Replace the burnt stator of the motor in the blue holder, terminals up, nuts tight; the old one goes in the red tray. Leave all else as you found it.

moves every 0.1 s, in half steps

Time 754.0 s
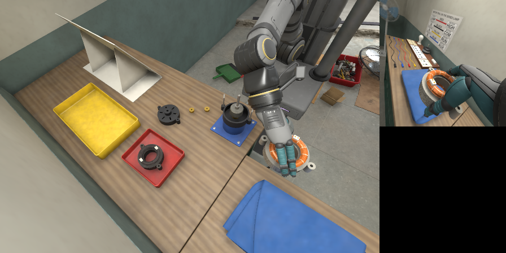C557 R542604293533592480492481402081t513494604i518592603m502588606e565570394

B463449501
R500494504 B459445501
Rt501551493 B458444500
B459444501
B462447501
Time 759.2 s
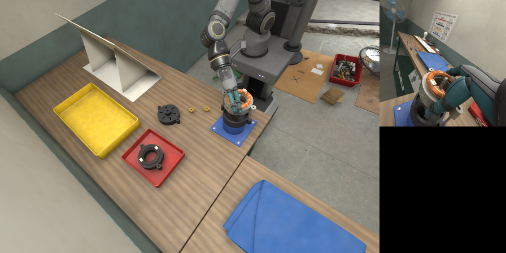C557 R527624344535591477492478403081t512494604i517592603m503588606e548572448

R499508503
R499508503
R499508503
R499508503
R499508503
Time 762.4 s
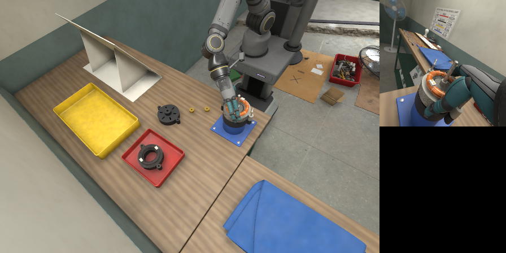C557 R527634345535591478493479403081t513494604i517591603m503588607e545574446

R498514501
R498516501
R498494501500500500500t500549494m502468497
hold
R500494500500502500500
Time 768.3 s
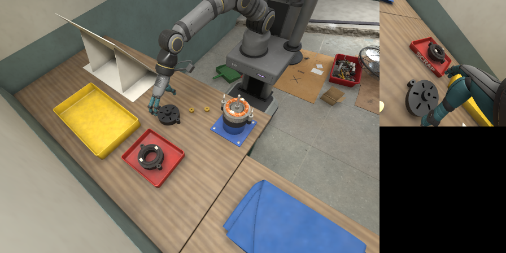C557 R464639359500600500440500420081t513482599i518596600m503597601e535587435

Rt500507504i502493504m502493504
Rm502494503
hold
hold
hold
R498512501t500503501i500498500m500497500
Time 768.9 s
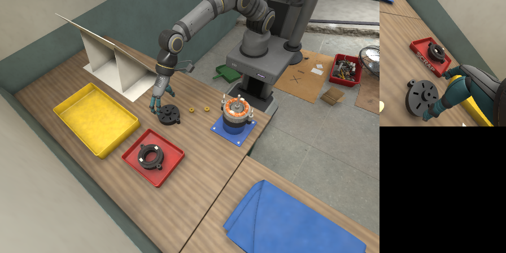C557 R464639359500600500440500420081t513489603i520587605m506590605e535587435

R498526501t500508501i500492500m500491500
R498536501t500511501i500489500m500488500
R499538503t500512500m500488500
R499538503t500512500i500492499m500488500
R499538503t500512500i500490500m500488500
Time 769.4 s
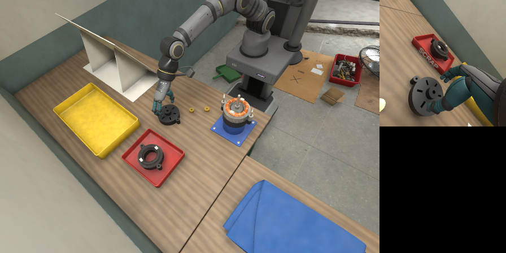C557 R464645360500600500440500420059t513503604i520574605m506575605e534587435

R498534501t500504500i500498500m500498500
R498530501t500511500i500494500m500496500
Rt500503500m500496500
Rt500505500i500497500m500496500
Rt501513498i500493499m500492498
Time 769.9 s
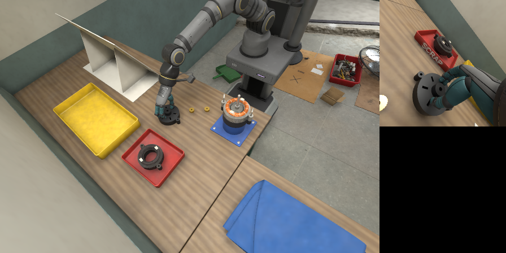C557 R464651360500600500440500420040t513513605i520566605m506567605e534588434

R500500500t500502500i500497500m500496500
Rt500503500i500495500m500495500
Rt500497501i500496501m500497501
Rt500498500i500496500m500496500
Ri500495500m500495500
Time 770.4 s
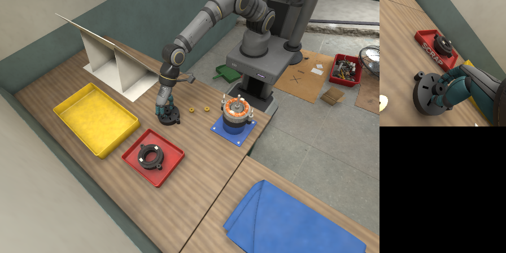C557 R464651360500600500440500420030t513517605i520559606m506560605e534588434

Ri500494500m500495500
Rm500495500
Ri500499500m500495500
Rm500495500
Rm500497500
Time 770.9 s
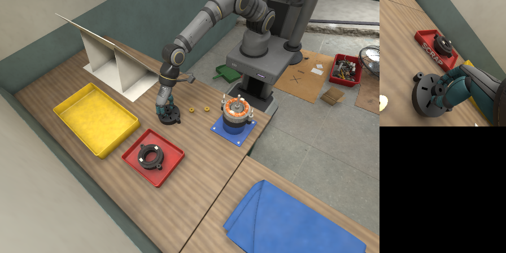C557 R464651360500600500440500420025t513516604i520555606m506553605e534588434

Rt500508499i500494499m500497499
Rt501514498i499492498m499496498
Rt501511498i499494498m499497498
Rt501512498i499494499m499495498
Rt501513497i499493498m500494497
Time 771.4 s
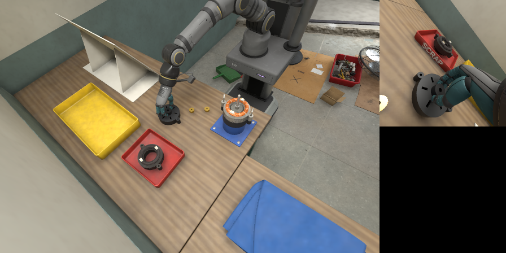C557 R464651360500600500440500420022t513518604i520553605m505552605e534588434

Rt501515497i499491498m500493497
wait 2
R498490501
R498480501
R500464500
R503452501
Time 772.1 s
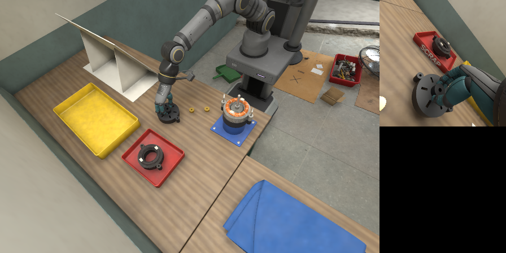C557 R464648360500600500440500420021t513519604i520553606m505552605e534588435

R508444498
R512442497t501517495i499491496m500493497
R522446494t502520495i499490496m500492497
R531448493t502522494i498489496m500491497
R542442489500498500500m499491496
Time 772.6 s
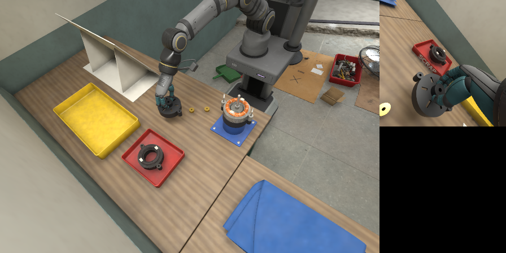C557 R468636359500600500440500420020t512519604i520553605m506552605e537585435

R553434487
R564420482i498488496
R575408481
R581398479
R586396476499498498500
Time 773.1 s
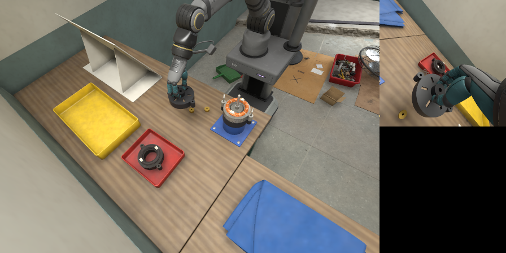C557 R483618355499600500441500419020t512519605i520553605m505552605e546578437

R592404475
R602416472
R614440469500498500500
R623464468
R623486468
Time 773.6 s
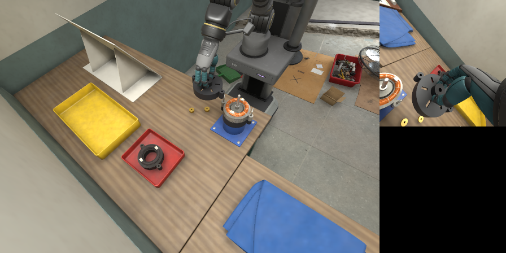C557 R506604349500600500442500419020t512519605i520553605m505552605e555573439

R614494469
R596498473
R580500478
R561502485
R545500489500498500500
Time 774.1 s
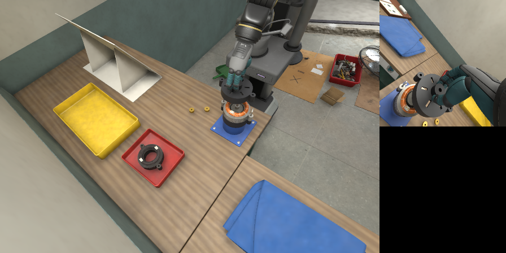C557 R525604344500600500442500419020t512519605i520553605m505552605e563571440

R525498495
R511498498
hold
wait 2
R496502500501500497500
R496506500500498496500
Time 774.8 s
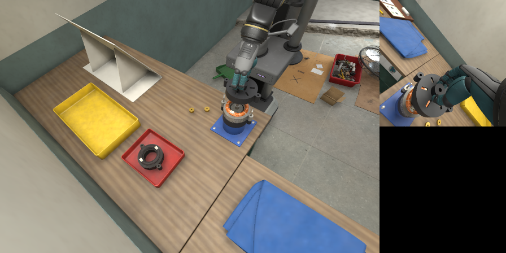C557 R528604343500600500443500418020t512519605i520553605m505552605e564571440

R494510501500498493500
R494510501500496493500
R494512501t502521493m500492497
R496512500500498496500
R498514501
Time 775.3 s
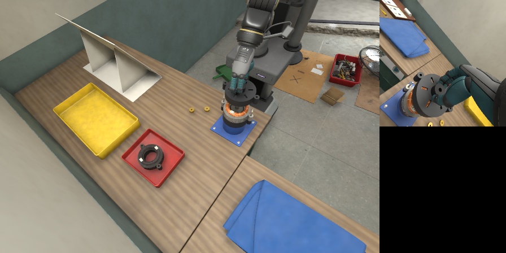C557 R527607343504600500444502417020t512519604i520553605m505552605e562571440

R498512501
R498512501
R498512501
R498512501
R498510501
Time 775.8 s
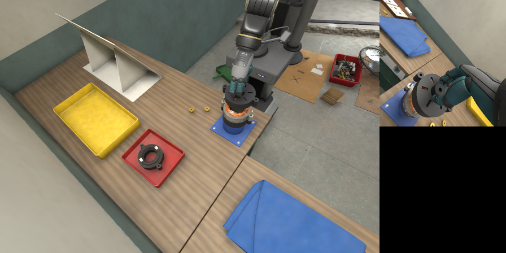C557 R527610343505600500444503417020t513520604i520553605m505552605e562571440

R498510501
R498512501
R498512501
R498512501
R498512501
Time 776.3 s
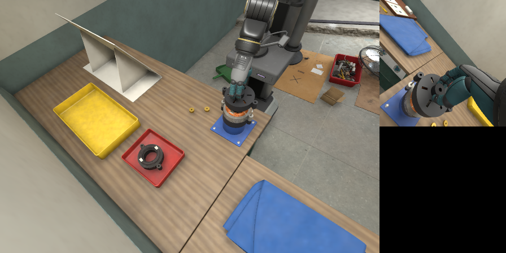C557 R527613343505600500444503417020t513520604i520553605m505552605e562571440

R498512501
R498512501
R498512501
R500512500
R500512500
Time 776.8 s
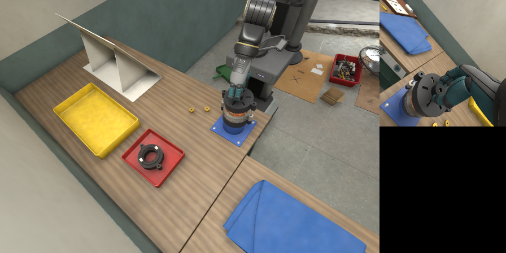C557 R527615343505600500444502417020t512520604i520553605m505552605e562571441

R502514499
R498512501
R499512503
R498512501
R500512500
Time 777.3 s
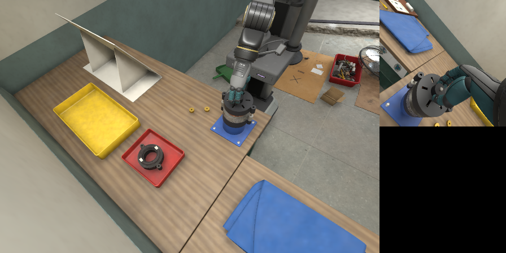C557 R527619343505600500444502417020t512520604i520553605m505552605e563571441

R500512500
R500512500
R498512501
R498512501
R498512501
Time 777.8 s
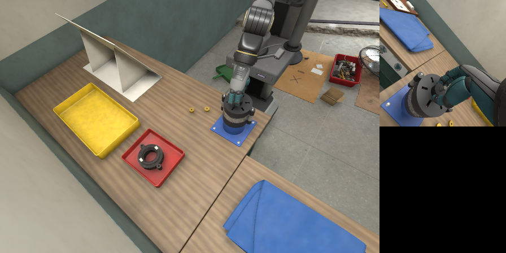C557 R527622343505600500444503417020t512520604i520553605m505552605e563571441

R498510501
R498508501
R498506501
R498506501
R498506501
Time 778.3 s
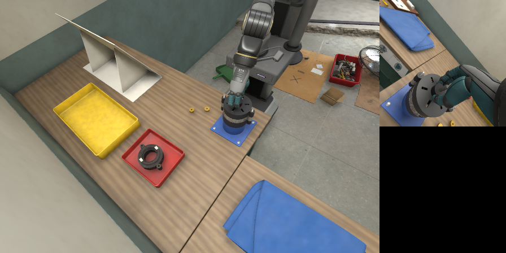C557 R527623343504600500444502417020t512519604i520553605m505552605e563571441

hold
hold
R497498499500500500500
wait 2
R498500501
hold
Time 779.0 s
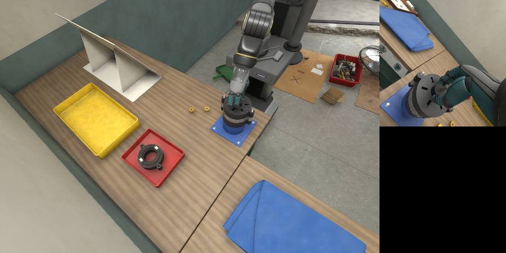C557 R527623343504600499444502417020t512519604i520553605m505552605e563571441

Rt501514497i499492497m500495498
Rt500503500i500498500m500499500
Rt500499500i500501500m500501500
Rt500499500i500502500m500502500
Rt500499500i500502500m500502500
Rt500498500i500503500m500503500
Rt500494500i500509500m500510500
Rt500493500i500513500m500514500
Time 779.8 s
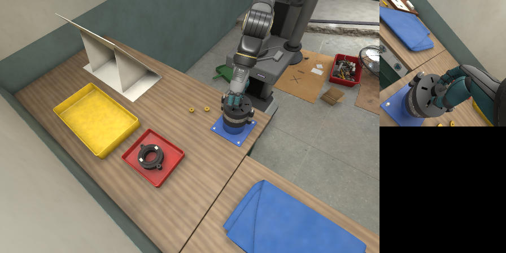C557 R527623343504600499444502417033t512514604i520559606m505559605e563571441

Rt500496500i500513499m500514500
Rt501500500i500510499m500511500
Rt500502500i500501500
Ri500497500
Rt500501500m500501500
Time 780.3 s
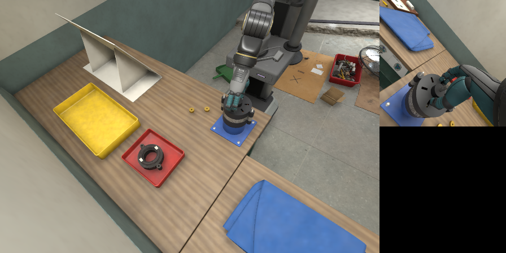C557 R527623343504600499444502417044t512513604i520567605m505571605e563571441

Rm500499500
Rm500498500
Rm500497500
hold
Rm500497501
R500492500m500497501
R500470500502500499500m500497501
R493444504m500497500
R473424516m500499500
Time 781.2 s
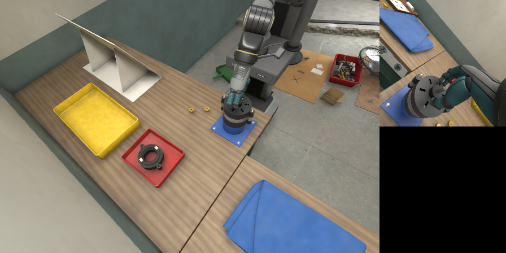C557 R527619343504600500444502417041t513513604i520566605m505566606e563571441

R446426530500502500500t500503500i500497500m500497499
R417450545501504502500t500504499i500498500
R399486554499504503500t500501500i500500501m500499500
R394524557499504503500t500502500i500499500m500499500
R399554554499504503500t501509499i500495499m500496499
